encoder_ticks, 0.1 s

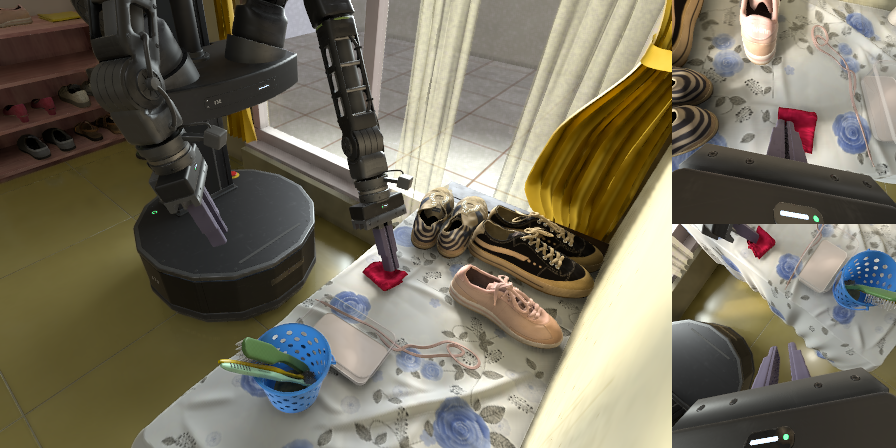R joints -22 40 -55 118 -126 -35 61, 463 -305 165, 17 20 -96, 76 -64 0, 18. L joints -29 82 -22 76 4 0 10, 655 -33 19, 48 -15 -86, -21 -98 5, 3. Torso joints 364. Camera 938 -564 595, -50 60 -63, 76 65 2
1793,2498,1417,3393,614,1647,2745,18,1721,2985,1797,2918,2089,2048,2159,3,364

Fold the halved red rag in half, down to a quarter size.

1793,2498,1416,3393,613,1647,2746,18,1711,2974,1793,2928,2091,2057,2161,5,364
